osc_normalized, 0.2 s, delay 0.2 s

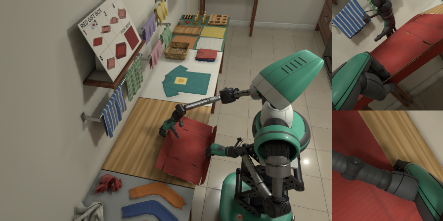R 626 -60 11, -13 -7 -99, 91 39 -15, 66, tips 122 1 31, 23 80 105, 4 84 111, -13 78 106, -32 97 106. L 352 45 22, 50 -6 -87, -86 13 -50, 0, tips 15 -34 123, 18 -47 124, 4 -46 125, -13 -47 122, -27 -49 109. Base. Camera 289 1028 1303, 23 -70 -68, -96 -26 -6

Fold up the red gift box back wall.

[-0.029, 0.000, 0.000, 0.000, 0.000, 0.000, -0.37, 0.000, 0.000, 0.000, 0.000, 0.000, 0.000, 0.000, 0.000, 0.000, 0.000, 0.000, 0.000, 0.000, 0.000, 0.000, 0.000, 0.000, 0.000, 0.000, 0.000, 0.000, 1.00, -0.007, 0.000, 0.000, -0.002, 0.006, -0.002, 0.000, 0.000, 0.000, 0.000, 0.000, 0.000, 0.000, 0.000, 0.000, 0.000, 0.000, 0.000]
